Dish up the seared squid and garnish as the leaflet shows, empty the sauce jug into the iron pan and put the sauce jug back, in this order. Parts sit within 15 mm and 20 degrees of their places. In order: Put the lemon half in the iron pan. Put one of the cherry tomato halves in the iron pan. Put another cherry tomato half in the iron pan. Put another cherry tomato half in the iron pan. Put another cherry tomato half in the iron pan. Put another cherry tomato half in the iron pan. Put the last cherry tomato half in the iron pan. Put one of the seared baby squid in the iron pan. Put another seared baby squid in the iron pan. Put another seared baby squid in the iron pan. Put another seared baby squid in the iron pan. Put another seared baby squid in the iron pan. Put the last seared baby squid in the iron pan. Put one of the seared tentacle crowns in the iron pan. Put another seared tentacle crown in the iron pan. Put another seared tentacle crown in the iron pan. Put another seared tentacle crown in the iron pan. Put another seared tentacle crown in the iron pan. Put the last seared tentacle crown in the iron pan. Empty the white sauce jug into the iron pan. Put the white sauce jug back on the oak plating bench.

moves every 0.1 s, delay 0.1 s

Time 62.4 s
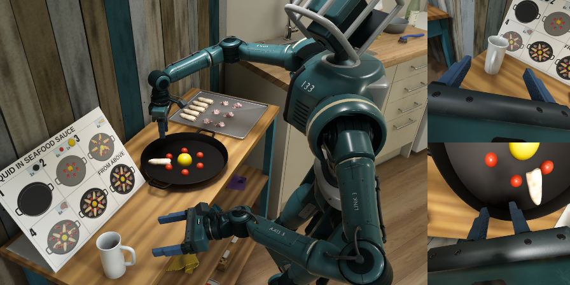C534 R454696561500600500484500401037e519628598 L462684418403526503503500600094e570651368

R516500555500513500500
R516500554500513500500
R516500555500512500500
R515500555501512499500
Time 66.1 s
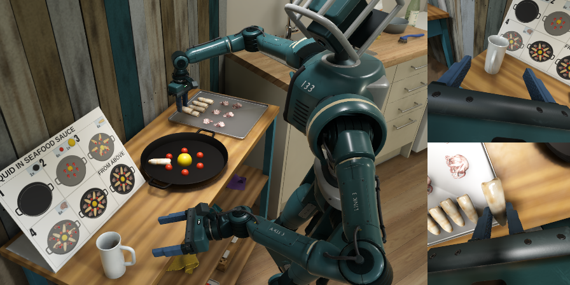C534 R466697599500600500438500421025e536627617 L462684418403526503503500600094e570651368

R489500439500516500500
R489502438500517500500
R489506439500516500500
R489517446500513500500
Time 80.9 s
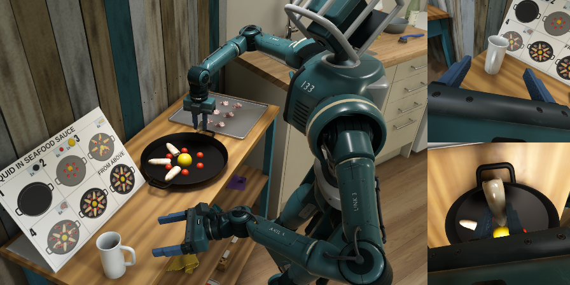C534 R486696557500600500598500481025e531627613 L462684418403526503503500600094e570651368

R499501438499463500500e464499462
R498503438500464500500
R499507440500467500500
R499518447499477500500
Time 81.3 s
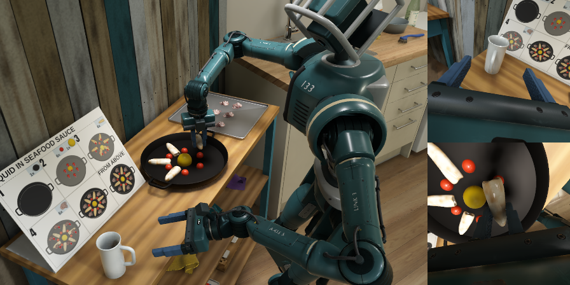C534 R486697530501600501594499535025e516628594 L462684418403526503503500600094e570651368

R499529458499487501500
R499533476
R499531492
R500523500500500500500
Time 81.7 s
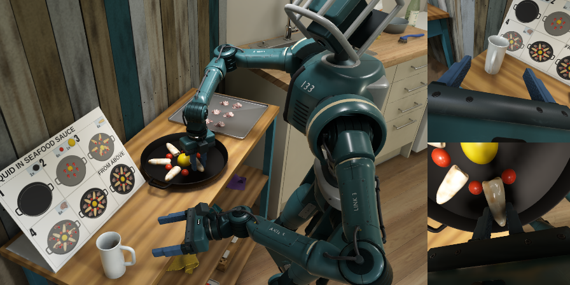C534 R486709515500600500586500551025e512636583 L462684418403526503503500600094e570651368

R500513501500500500512e500503498
R500506501
hold
hold
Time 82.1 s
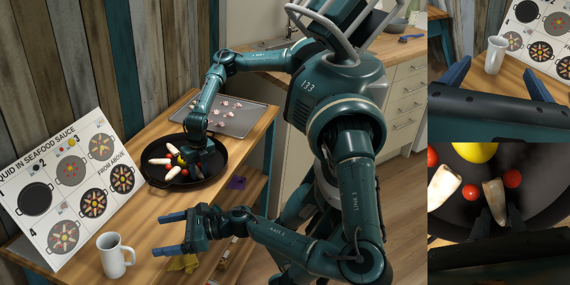C534 R486714515500600500586500551037e512637582 L462684418403526503503500600094e570651368

hold
hold
R500487500
R500473502
R499464513500502500500
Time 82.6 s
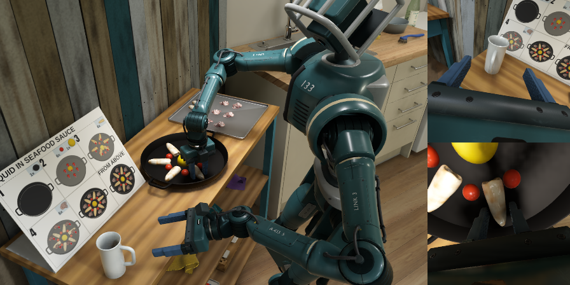C534 R486710515500600500586500551037e512634584 L462684418403526503503500600094e570651368

R499464527500506500500
R499472542500517500500
R500485551500527500500e524489541
R499494554500533499500e527492540
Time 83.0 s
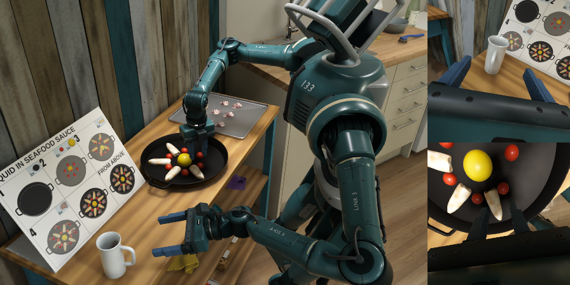C534 R485697529499600500594500535037e519628598 L462684418403526503503500600094e570651368

R499498554500535499500
R499500553500535500500
R499500554501536500500
R499500553501536499500
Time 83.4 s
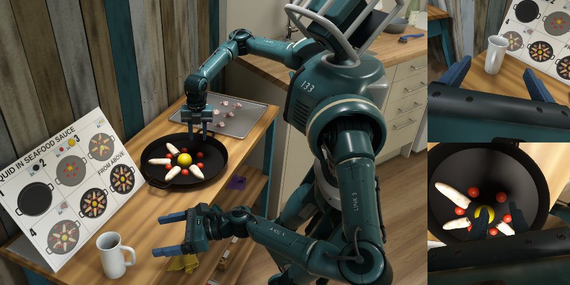C534 R485696552500600500599500483037e532627613 L462684418403526503503500600094e570651368

R499500553500536500500e528496522
R499500553500536500500
R499500554500536500500
R498500555501536500500
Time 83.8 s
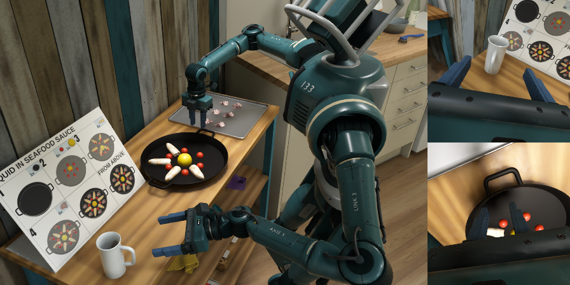C534 R484696576500600499575500434037e544626622 L462684418403526503503500600094e570651368

R498500553501536500500
R499500553500536500500
R499500554500536500500
R499501553500535499500e511496505
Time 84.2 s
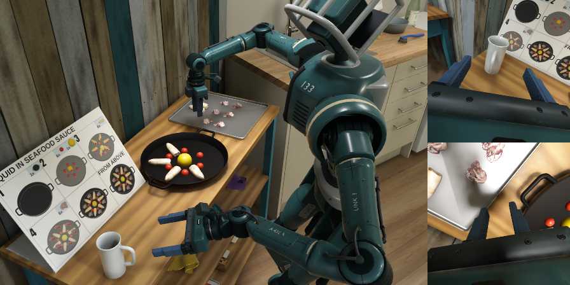C534 R483696599500600499530500405037e553627627 L462684418403526503503500600094e570651368

R498500553501536499500e509497503
R498500554501536500500e508499503
R499501554501535500500
R498502553501531500500
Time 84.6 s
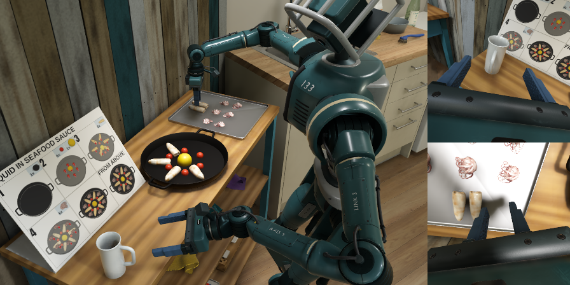C534 R482696623500600500476500403037e556626628 L462684418403526503503500600094e570651368

R499505552500525500500
R499510542500515501500
R499514529501506501500
R499510515
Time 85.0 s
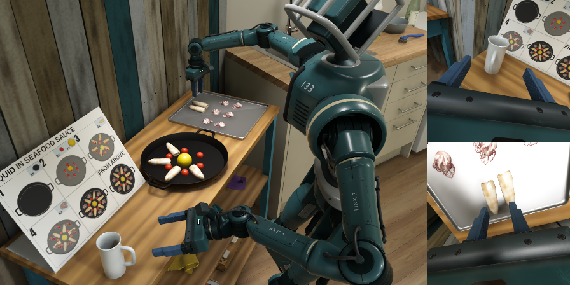C534 R482699643500600499447499415037e553628627 L462684418403526503503500600094e570651368

hold
R500500500
hold
hold
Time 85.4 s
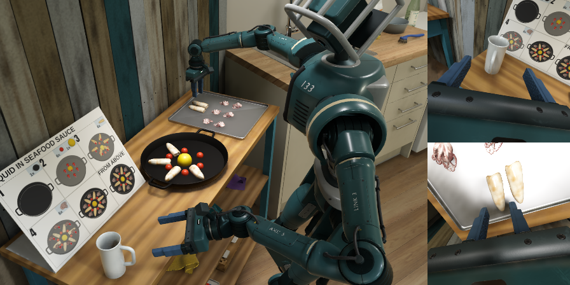C534 R482701645500600500447500415037e553629626 L462684418403526503503500600094e570651368

hold
R500511500500499500500
R500522499500498500500
R500526499
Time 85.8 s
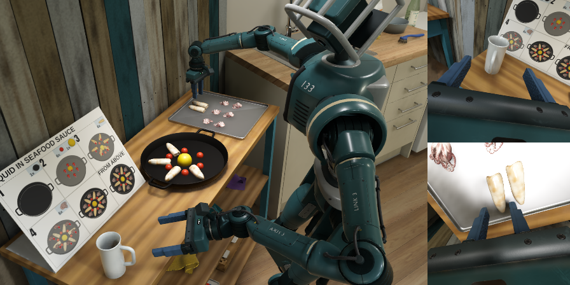C534 R482706645500600500448500415037e552630626 L462684418403526503503500600094e570651368

R500523500
R500518500
R500512500
R500506500
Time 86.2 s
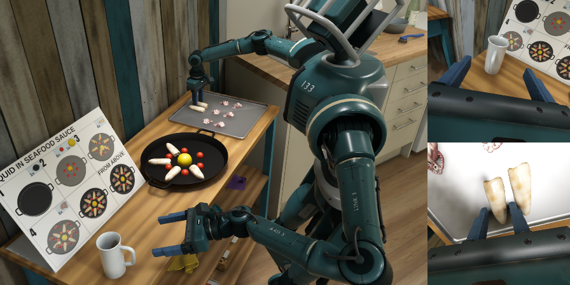C534 R482714645500600500448500414037e550634625 L462684418403526503503500600094e570651368

hold
hold
R500500500500500500485
hold
hold
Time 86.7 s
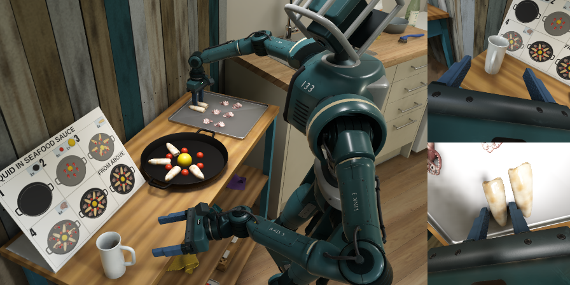C534 R482714645500600500448500414027e550634625 L462684418403526503503500600094e570651368

hold
hold
R500500500500500500495
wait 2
R500486500500500500492e501490502
R500471497500501500500e505485505
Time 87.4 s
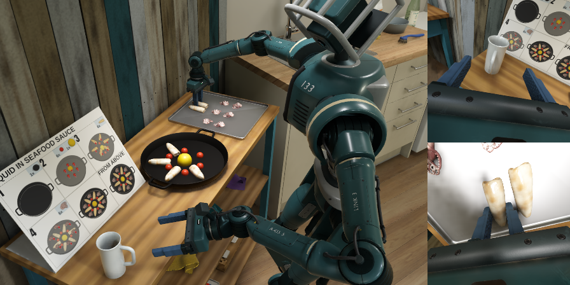C534 R482712645500600500448500414025e550632625 L462684418403526503503500600094e570651368

R500462483500504500500
R501463468500510499500
R500472453500520499500
R500485442500530499500
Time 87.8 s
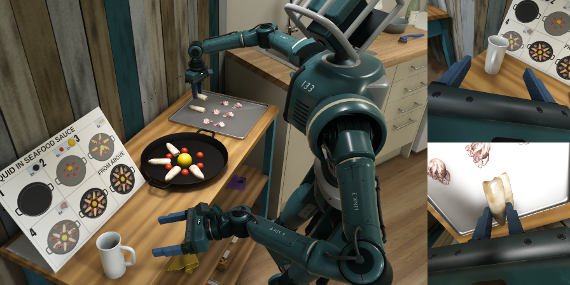C534 R482697632500600500435500424025e556627628 L462684418403526503503500600094e570651368

R500494436500535500500
R501499436499536500500
R501501437499536500500e489498496
R500500436499537500500e483497493
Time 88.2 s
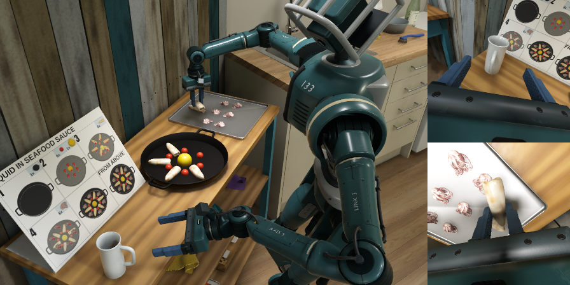C534 R482696605500600501406500467025e553626627 L462684418403526503503500600094e570651368

R500499437500537500500e478499490
R501501436500537499500e474501487
R501503437499536499500e471501484
R500506438499535500500
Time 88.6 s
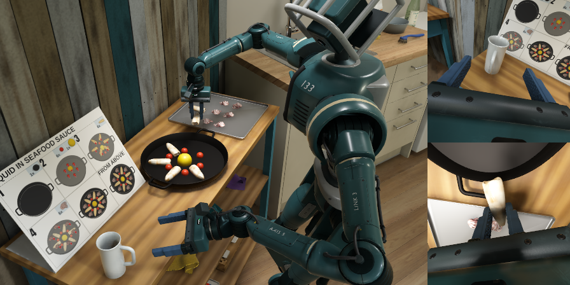C534 R483696577500600500402500520025e542626621 L462684418403526503503500600094e570651368

R500517446500528500500
R501528455500519500500
R501534473500510500500
R500532491
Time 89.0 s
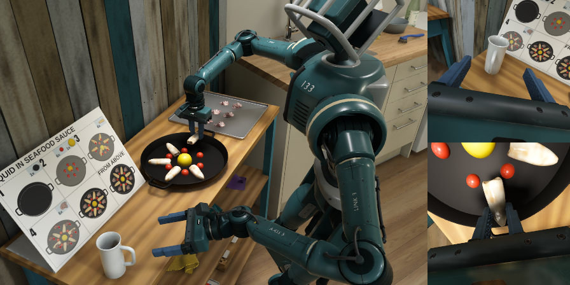C534 R483707558501600501412500548025e532631612 L462684418403526503503500600094e570651368

R500523499
R500513500500500501512
R500506501
hold
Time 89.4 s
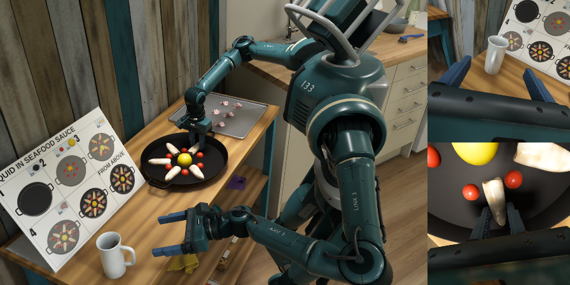C534 R483714558500600500413500549037e531635611 L462684418403526503503500600094e570651368

hold
hold
hold
R500487500
R499474502500499500500
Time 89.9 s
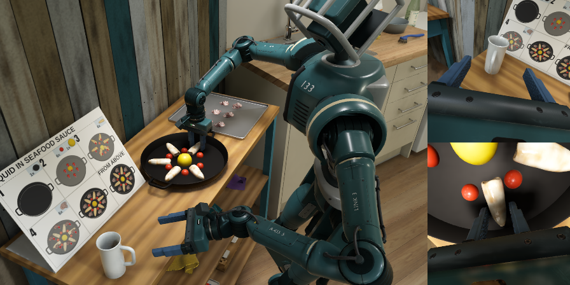C534 R483712558500600500413500549037e531634612 L462684418403526503503500600094e570651368

R499465511500497500500e508483509
R499464523499493500500e515482514
R498473536499482500500e522485518
R498484545500471499500
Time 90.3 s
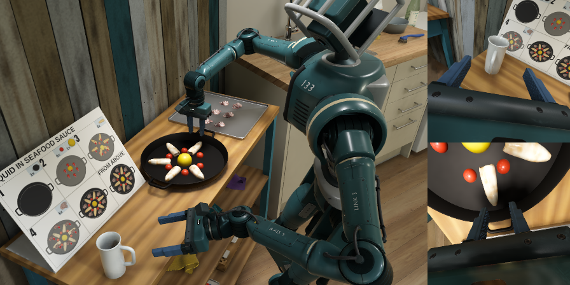C534 R482698568499600500407500536037e538627618 L462684418403526503503500600094e570651368

R497493549500467499500
R497497551500465500500
R497499550500465500500
R497500551500464500500
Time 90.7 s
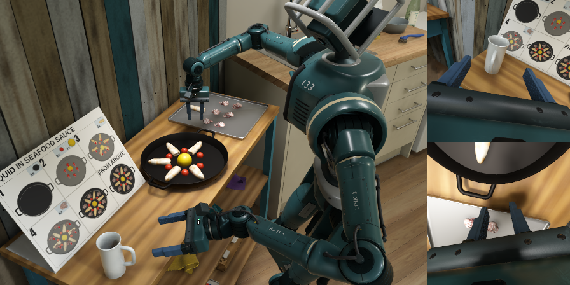C534 R481696589500600500401500486037e547626624 L462684418403526503503500600094e570651368

R497501550500465500500
R497501550500465501500
R497500550500464501500
R497500550500465500500e506497503
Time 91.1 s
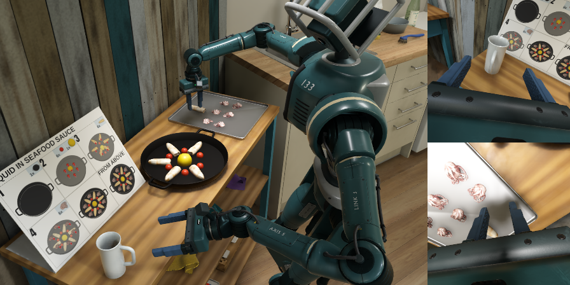C534 R480696611500600499421499439037e552627626 L462684418403526503503500600094e570651368

R497502550501467500500
R497505547501470500500
R498511539500480500500
R498514528500491500500
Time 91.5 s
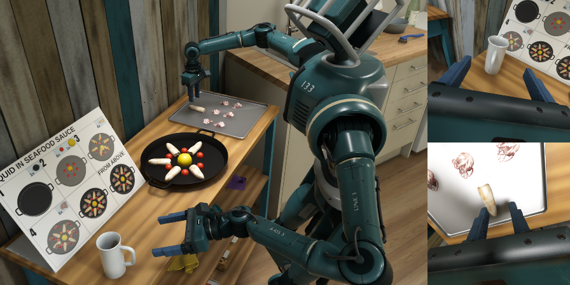C534 R478699631500600499452500412037e552627626 L462684418403526503503500600094e570651368

R499509514
R499503504501499501500
hold
hold
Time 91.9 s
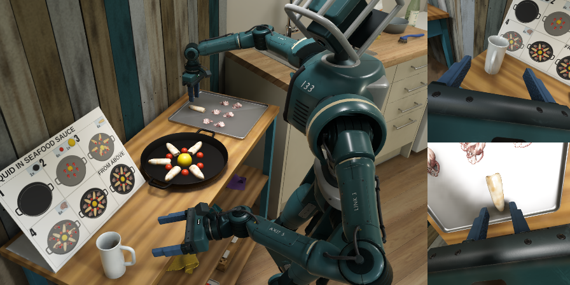C534 R478701634500600500454500411037e551628625 L462684418403526503503500600094e570651368

R500512500
R501523500
R501526500
R500523500
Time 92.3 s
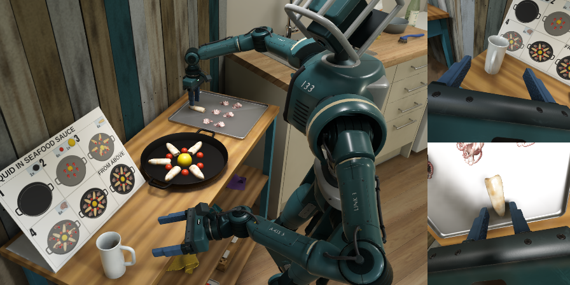C534 R478709634500600500454500411037e550631625 L462684418403526503503500600094e570651368

R500518500
R500512500
R500505500
R500501500
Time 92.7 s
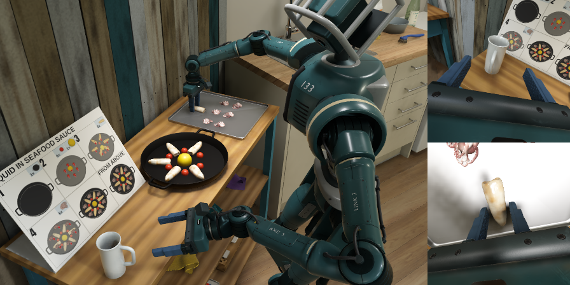C534 R478714634500600500454500411037e549633624 L462684418403526503503500600094e570651368

R500500500
R500500500500500500485
hold
hold
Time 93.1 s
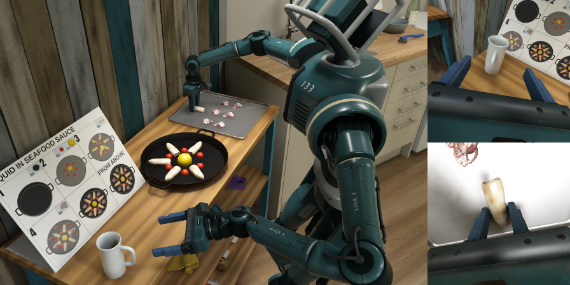C534 R478714634500600500454500411027e549633624 L462684418403526503503500600094e570651368

hold
hold
R500500500500500500494
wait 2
R500487500
R500472497500499500500e504485504
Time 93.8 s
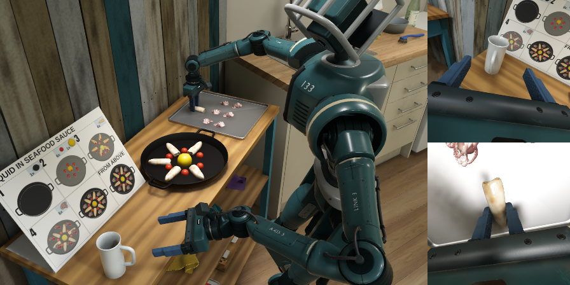C534 R478712634500600500454500411025e549633624 L462684418403526503503500600094e570651368

R502463486500494500500e509481506
R505463473500487499500e512486506
R507473468500476499500
R506485467500467500500
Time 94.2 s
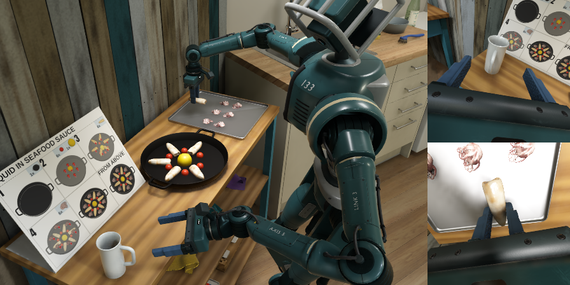C534 R480698625500600500473500404025e554627627 L462684418403526503503500600094e570651368

R506494467499463500500
R506497469499463500500
R506499469500463499500
R505500469500463500500
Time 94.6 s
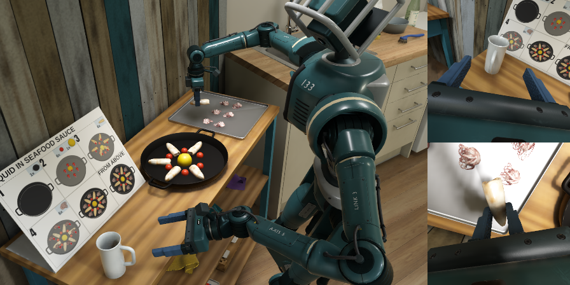C534 R483696611500600500529500404025e555626627 L462684418403526503503500600094e570651368

R505500469499463500500e496497499
R506500469499463500500
R506499469500463500500
R506500469500463500500
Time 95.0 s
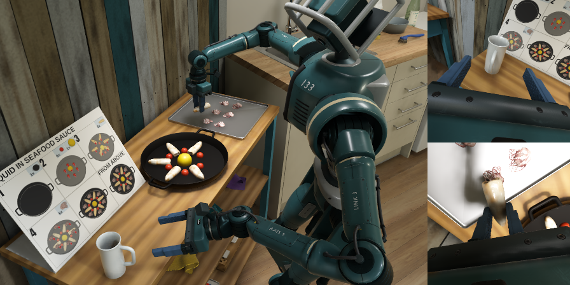C534 R485696598500600500575500434025e554626627 L462684418403526503503500600094e570651368

R506500469500462500500
R506500469500462500500
R506500469499463499500e488497495
R505500469499464499500
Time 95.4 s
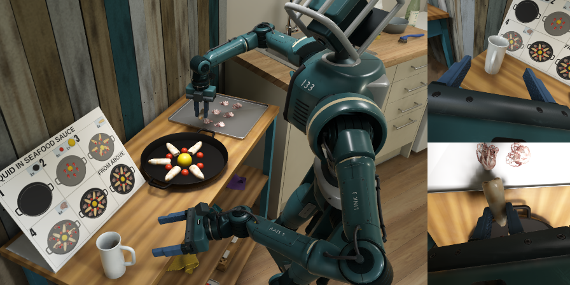C534 R488696584500600500599500485025e550626625 L462684418403526503503500600094e570651368

R505500469500463500500
R506500469500463500500
R506500469499463500500
R506500469499463500500
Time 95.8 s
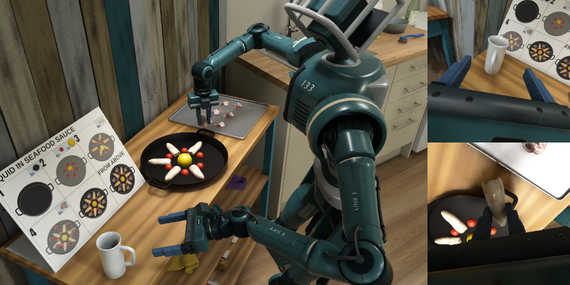C534 R490696571500600500592500540025e544626622 L462684418403526503503500600094e570651368

R506500469500463501500e484499490
R505500469500463501500e483497489
R505500470499463500500e482498487
R506501470499463499500
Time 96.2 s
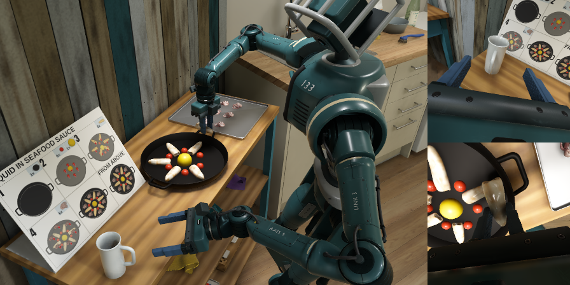C534 R493696557500600500556500583025e537626617 L462684418403526503503500600094e570651368

R506503469500464500500
R506507468500464500500
R506518467500471500500
R506529467499479500500
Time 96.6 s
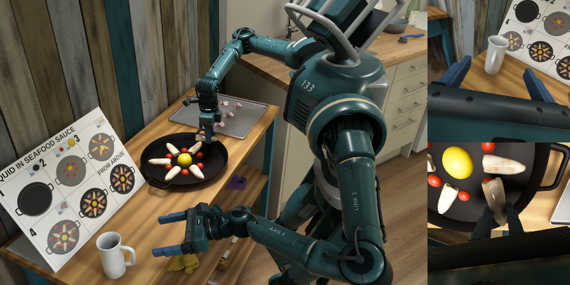C534 R496700543500600500509500600025e528628609 L462684418403526503503500600094e570651368

R504533478499489500500
R501530493e494513491
R500521499e497507495
R500512500500500501511
